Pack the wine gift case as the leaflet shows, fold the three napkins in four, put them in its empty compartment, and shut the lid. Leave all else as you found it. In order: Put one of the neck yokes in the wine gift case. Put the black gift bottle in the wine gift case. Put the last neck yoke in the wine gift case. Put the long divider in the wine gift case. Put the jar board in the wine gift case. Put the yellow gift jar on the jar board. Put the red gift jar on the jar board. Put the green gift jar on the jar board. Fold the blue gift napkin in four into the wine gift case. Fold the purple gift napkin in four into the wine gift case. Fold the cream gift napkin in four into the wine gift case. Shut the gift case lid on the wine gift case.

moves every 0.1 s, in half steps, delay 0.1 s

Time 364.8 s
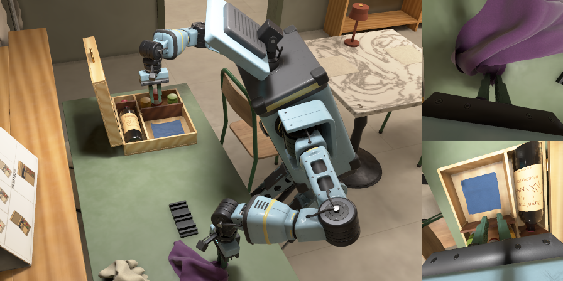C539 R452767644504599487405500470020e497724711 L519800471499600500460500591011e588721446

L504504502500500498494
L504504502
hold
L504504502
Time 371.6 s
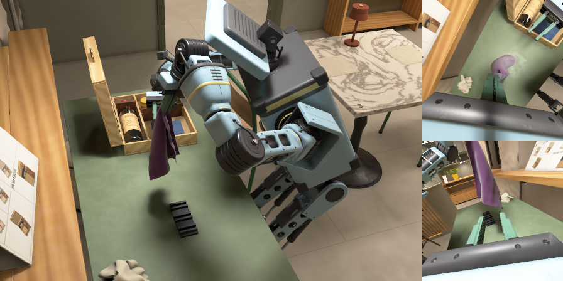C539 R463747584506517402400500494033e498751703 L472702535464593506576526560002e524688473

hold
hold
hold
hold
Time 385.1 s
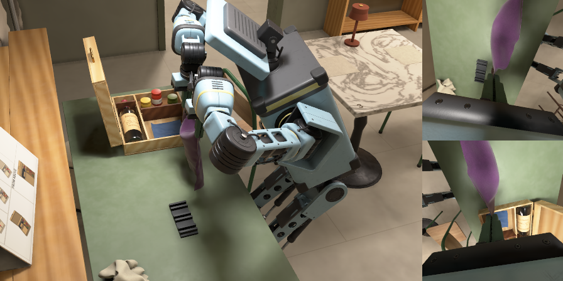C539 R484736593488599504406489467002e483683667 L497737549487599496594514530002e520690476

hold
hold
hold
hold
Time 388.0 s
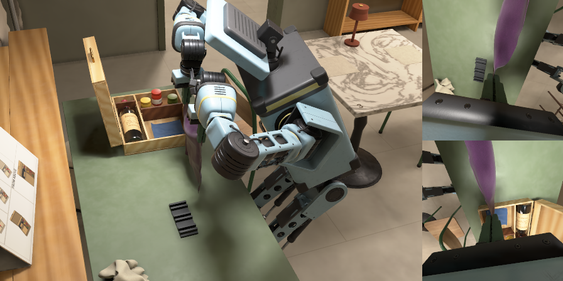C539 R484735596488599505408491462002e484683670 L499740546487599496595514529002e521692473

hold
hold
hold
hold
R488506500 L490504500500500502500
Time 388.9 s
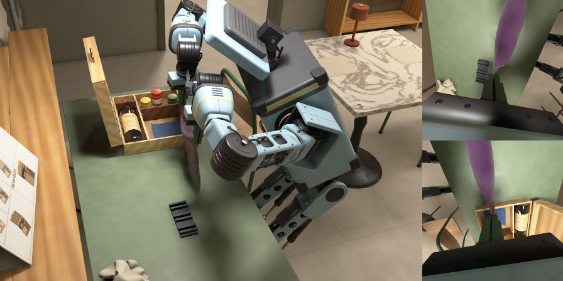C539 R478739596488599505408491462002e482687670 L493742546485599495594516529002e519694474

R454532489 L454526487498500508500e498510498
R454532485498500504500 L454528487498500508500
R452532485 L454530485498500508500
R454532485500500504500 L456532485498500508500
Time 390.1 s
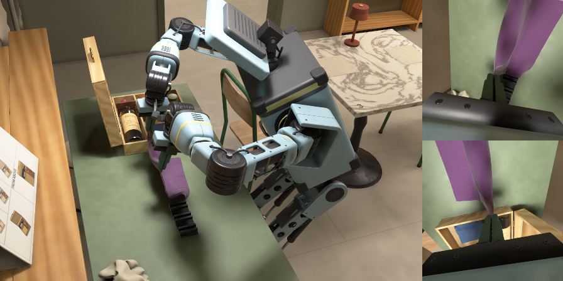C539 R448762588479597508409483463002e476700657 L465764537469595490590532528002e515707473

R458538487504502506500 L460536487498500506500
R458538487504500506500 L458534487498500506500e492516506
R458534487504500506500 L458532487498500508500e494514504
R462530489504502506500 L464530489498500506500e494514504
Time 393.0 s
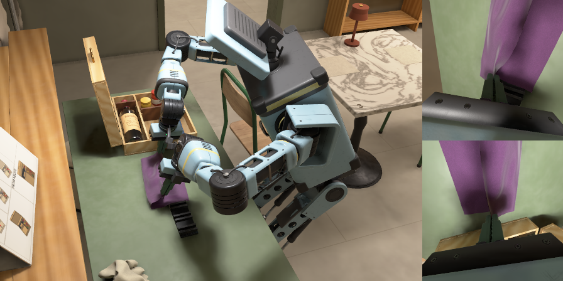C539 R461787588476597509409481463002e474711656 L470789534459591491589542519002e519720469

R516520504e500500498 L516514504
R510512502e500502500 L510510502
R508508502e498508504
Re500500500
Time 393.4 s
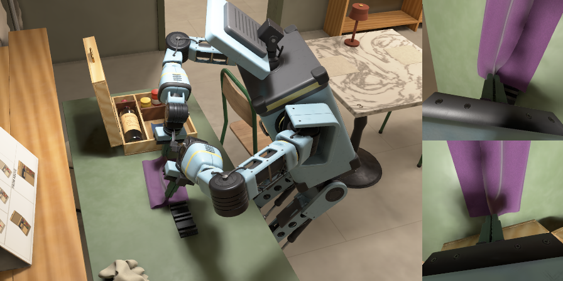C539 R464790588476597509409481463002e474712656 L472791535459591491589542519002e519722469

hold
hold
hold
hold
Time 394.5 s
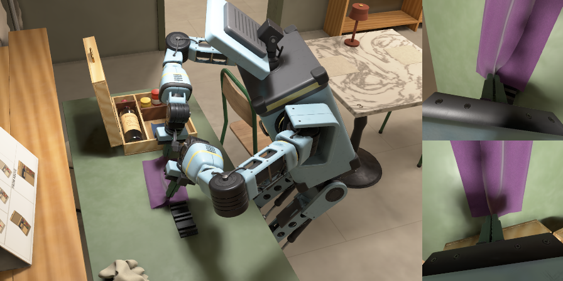C539 R466791589478597509409483463002e474712657 L474792535459591491589542519002e519722469

R524516506502500494500 L520512506
R522518504e498540506 L518514504
R514520504e498554514 L512516504
R506518504e500544510 L508518502
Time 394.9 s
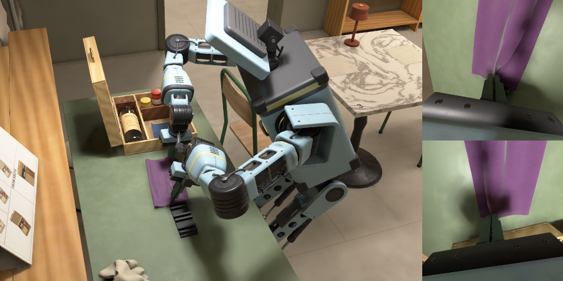C539 R471795590481598510408486463002e474720658 L478794536459591492589542519002e519724469

R502514502e500524506 L504514500
R502512500e500514500 L500510500
L500506500
hold
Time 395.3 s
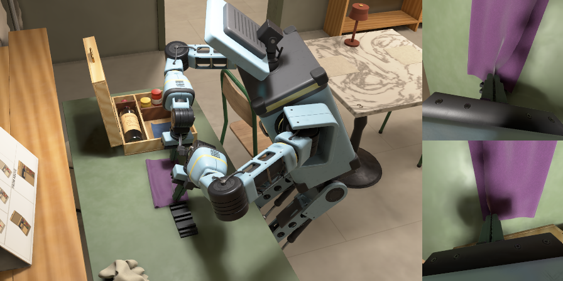C539 R472797591481598510408486463002e474723659 L479797537459591491589542519002e519726469

hold
hold
L500498500500500494500
L498496500502500488500e496484502
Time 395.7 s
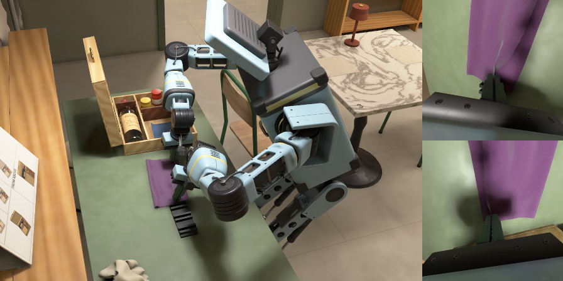C539 R472797591481598510408486463002e474723659 L479797536461591491590540519002e518726469

L498492502504500482500
L498492502506500476500
L498492502508500474500
L500494500508500472500
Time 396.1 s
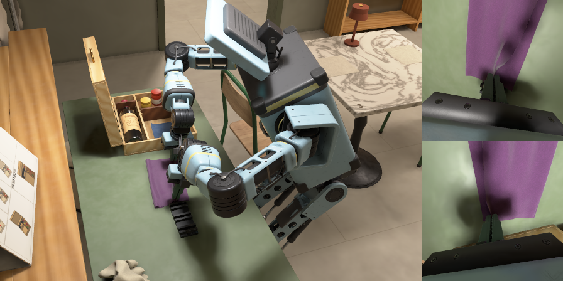C539 R472797591481598510408486463002e474723659 L478796537476597495595524520002e518722470

L500496500506500472500
L500498500506500472500
L500500500506500472500
L502502500506500472500
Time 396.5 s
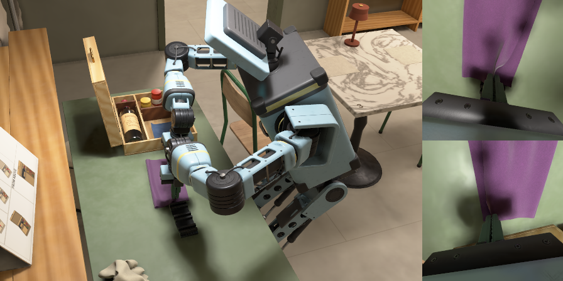C539 R472797591481598510408486463002e474723659 L478795537498600499598502521002e516722471

L502500502508500472500
L500500500508500472500e486504516
L500502500506500474500
L500504500506500478500
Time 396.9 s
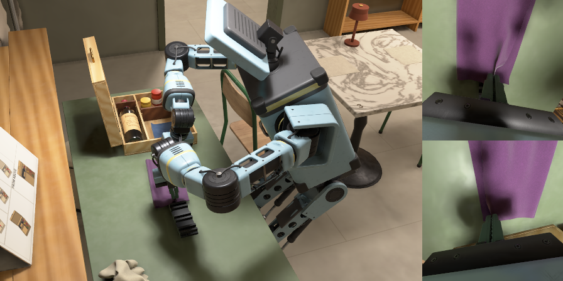C539 R472797591481598510408486463002e474723659 L478795537518598504596481520002e513723474

L498512500504500486500
L496518498500500496500
L496516498496500508500
L494510498496500516500
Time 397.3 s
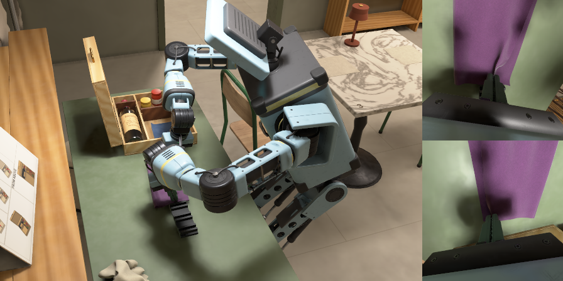C539 R472797591481598510408486463002e474723659 L478798537522597505595477520002e512725476

L496504500496500516500
L498504500498500512500
hold
hold
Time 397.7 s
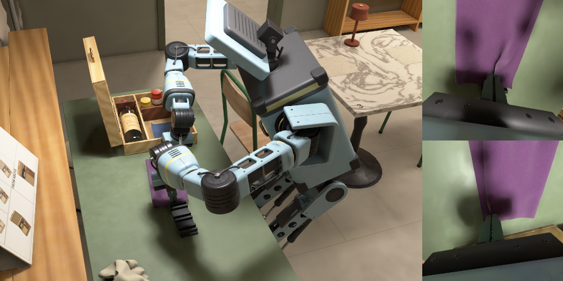C539 R472797591481598510408486463002e474723659 L477799537514599503597486520002e514725474

hold
hold
L500502500498500510500
L500504500494500518500
L502504502494500522500e508490490
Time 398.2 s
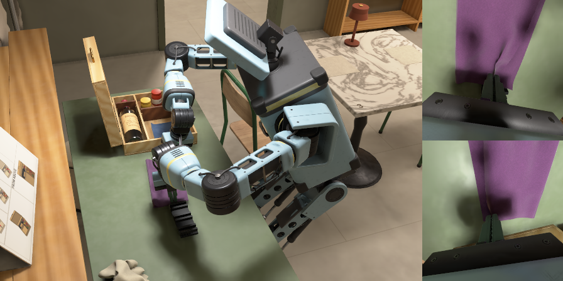C539 R472797591481598510408486463002e474723659 L477799537507600501598493521002e514725473

L502504504496500522509
L504502502498500514500
L506502500498500504509
L508502500
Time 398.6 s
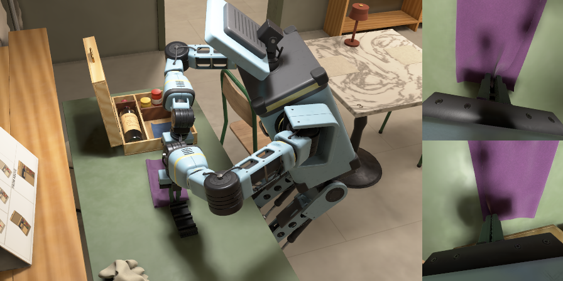C539 R472797591481598510408486463002e474723659 L478800537496600499598504521020e515724472

L512502502500500498507
L512502502
L510502502500500500507
L508502502
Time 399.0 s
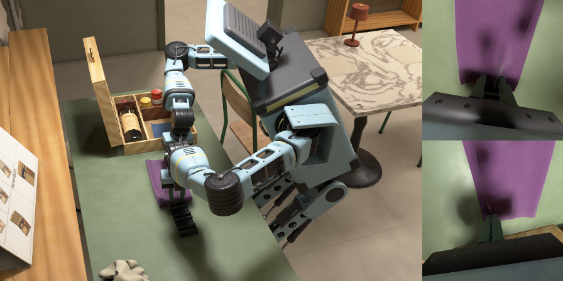C539 R472797591481598510408486463002e474723659 L480800538497600499598503521034e516724472

L508502502
hold
hold
hold
L500496500
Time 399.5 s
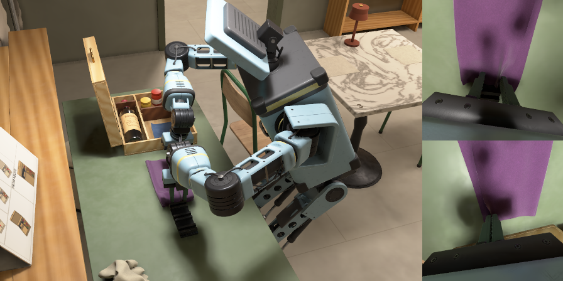C539 R472797591481598510408486463002e474723659 L481800538497600499598503521034e516724471

L500488500
L500478504498500504500
L502470508498500508500
L502468512498500510500
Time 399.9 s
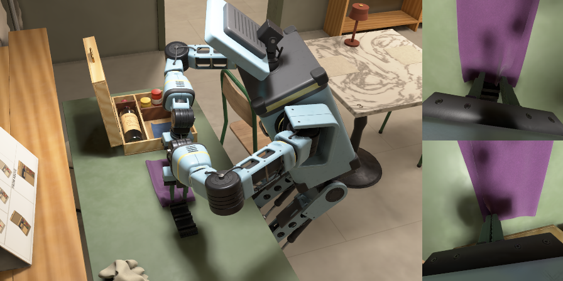C539 R472797591481598510408486463002e474723659 L482795539494600499598506521034e516722471

L502470510498500508500
L502482506e498484502
L500494502
hold
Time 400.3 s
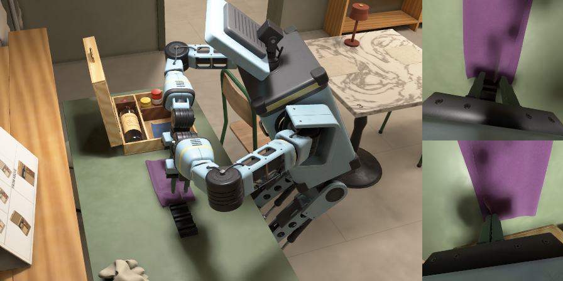C539 R472797591481598510408486463002e474723659 L482791540490599498597510521034e516719472

hold
R500500500500500500510
R502498500500500500518
R502496500
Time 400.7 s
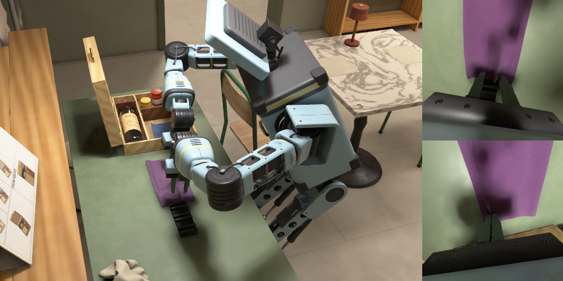C539 R472797591481598510408486463016e474723659 L482791540490600498597510521034e516719472

R502494500e500508504 L500500500500500502500
R506490502e502520506 L502496504498500506500
R510486504e502524510 L504488508498500512500
R512478504e502522510 L508482510496500518500
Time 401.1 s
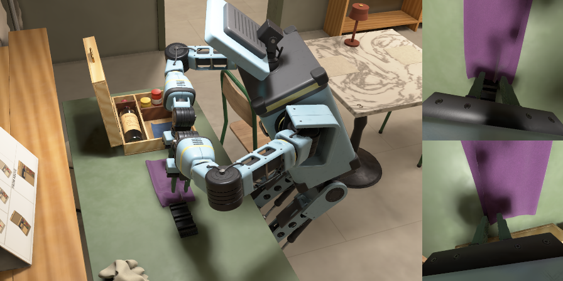C539 R473795591481598510408486463020e474726660 L482790541485599497597515520034e516718472

R512474502500498500505e502520510 L512480510496500520500
R504474498500494500500e502508506 L508484512500494516500
R500482494498486498505e500496502 L506492510504486510500
R496482488498478498500 L506496512508480510500
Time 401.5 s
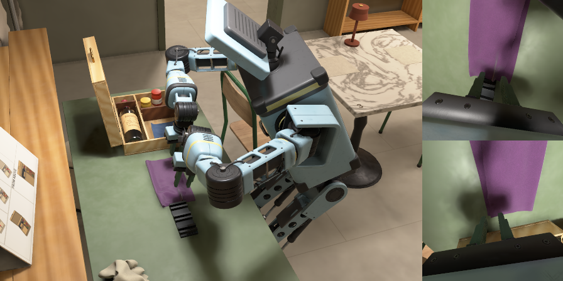C539 R475790590481598508410486458030e475728662 L484787543474596496593526525034e516717472

R494476484498474498503 L508494514510476512500
R492476480496472496500 L508492516510472514500
R490484478498468494500 L508496518510470514500
R488492476500468492500 L504498518512470510500
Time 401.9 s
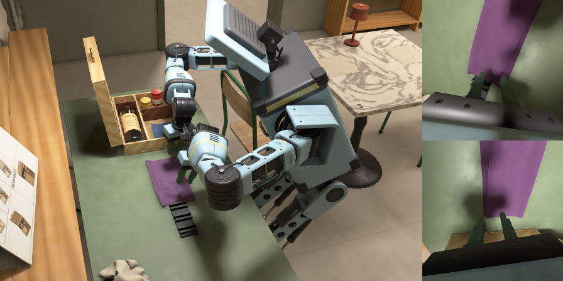C539 R473785586483598503421488440033e474725661 L486785547465594497583532546034e514720473

R488498474500468492500 L500500516512468506500
R488502474500470492500 L500502514510468504500e486508516
R488502474500470492500 L500502514510468504503e486508518
R488502474500468492500 L498504516512468502500e488514516
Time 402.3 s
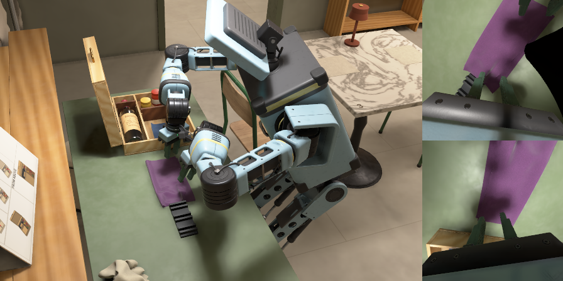C539 R470785581489599500437493423033e474725657 L486786550462593496568531567037e512722476

R488504474500468492503 L496506516512466502500e486518520
R488502474500470492500 L496506516510466502500e484516522
R488502474500470492500 L498506518510468502500
R488502474500468492500 L498504518512468502500
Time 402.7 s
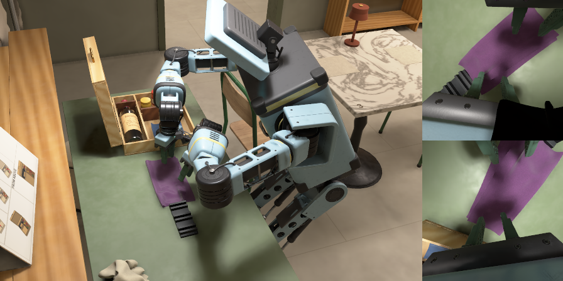C539 R467786575495600499457497410036e474726653 L486787554462592494548525584037e509726480

R488502474500468494500 L498504516512466502500
R488502474500470494500 L498506516510466502500
R488502474500470492500 L496506516510468504500
R488502474500468492500 L496506516512468504500
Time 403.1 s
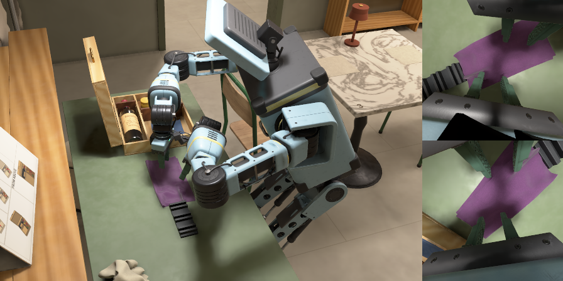C539 R464786569501600499480499402036e474727646 L485788558463592492524518596037e506731485

R488502476500468492500 L496504516512466502500
R488502474500468492500 L498506516510466502500e488510522
R488502474500470492503 L498506516510468502500e490512520
R488502476502470492500 L498504516512468502500e494518518
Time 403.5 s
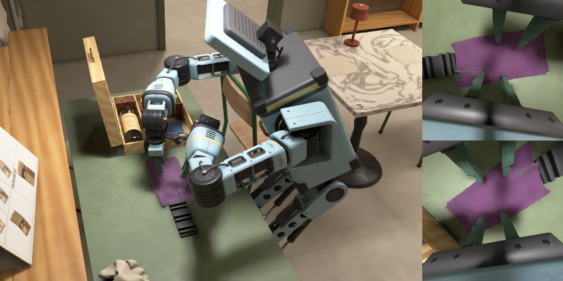C539 R461787564508600500504500400036e475728638 L484789561463593490498510600037e504734489

R488502476502470494500 L498504516510468502500
R488502478500472494500 L498504514510470504500
R490502482500478494503 L498506514508476502500
R492500486500484496503 L498504510506482502500
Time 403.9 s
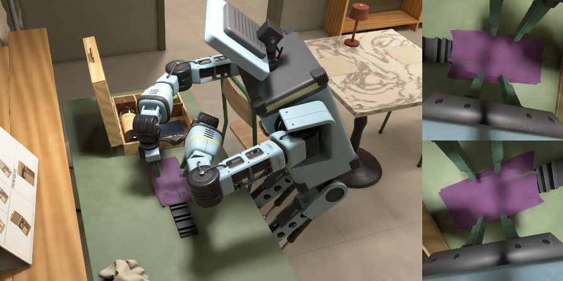C539 R459787559513599504524500403039e477728630 L484790564464593489476502597037e503738493

R496500490500488498500 L500502506504488502500
L500500502502494500500
R500500498500498500500
L500500500500500500500
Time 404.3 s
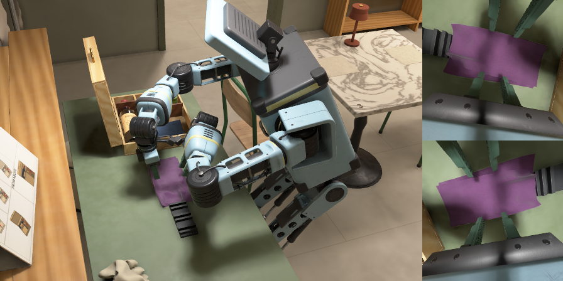C539 R458787558513599504530500404039e478728627 L484790565465593489470500595037e503740494

hold
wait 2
R500508502 L498506500
R500516502 L498512500500502500500
R500524500500502500500 L496516500
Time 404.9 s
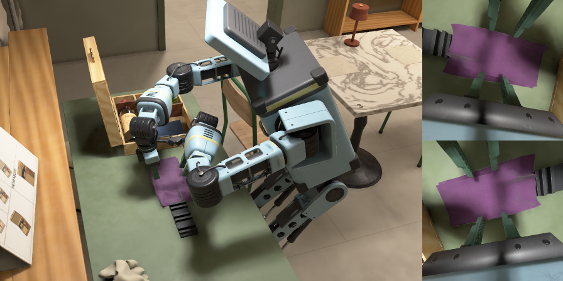C539 R458788558513599504530500404039e478729628 L484791565464593489470500596037e503740494

R502526500 L496518498500502500500
R502530500500502500500 L496522500
R502532500500504500500 L496524500500502500500
R502530500 L498522500
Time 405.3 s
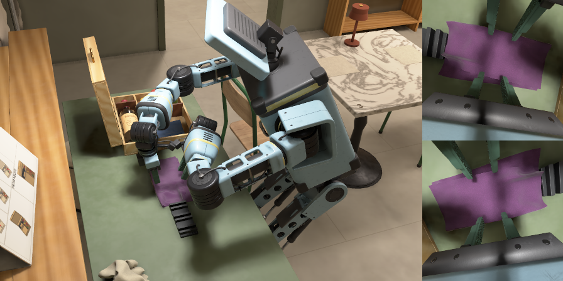C539 R458794558513599504528500404039e479733627 L483796565464593489472500596037e504743494

R500524500 L498516500
R500516500500500500497 L500512500
R500512500500500500496 L502510500e500498498
R500508500 L500506500
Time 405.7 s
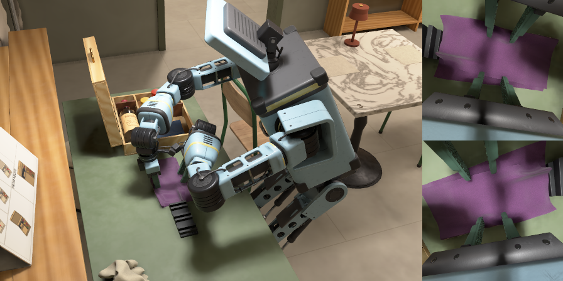C539 R459799558514599504527500404035e479735627 L483799565464593490472500596037e505744493

R500506502500500500503
hold
hold
R500506500
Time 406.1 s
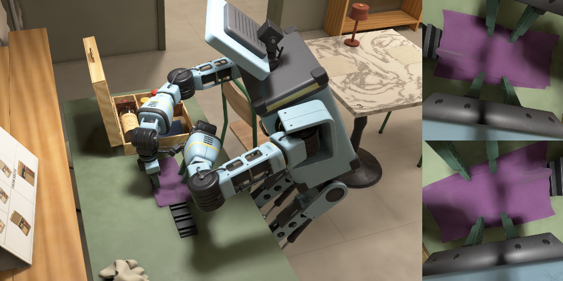C539 R459799558513599504527500404037e479735627 L483799565464593490472500596037e505743494

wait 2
R500506502500500500493 L500504500500502500494
R500506502500500500490 L500504502500502500490
L498502502
R498506504500500500490 L498502502500500500490
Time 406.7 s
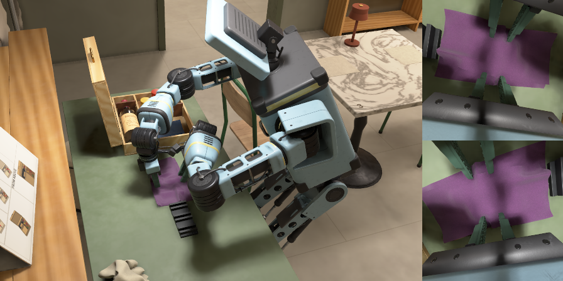C539 R459799558513599504527500404028e479735628 L483799565464593490473500596027e504743494

R498506504500500500490 L498504502500500500490
R498506504502500498495 L498504502500500500496
R500506504 L498502504
R500506504500500500495 L498502504500500498495
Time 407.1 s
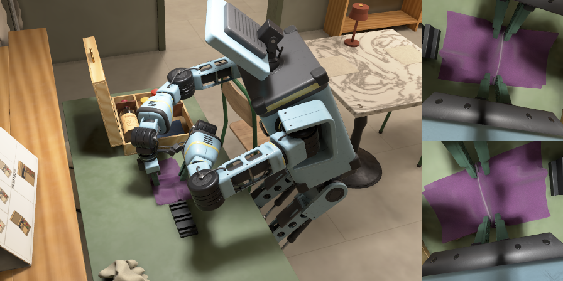C539 R458799559514599504527500404013e479735628 L482799566463593490473500596013e504743494

hold
R498506504500500500495 L500504502500500500495
R498506504 L498504502
R498506504
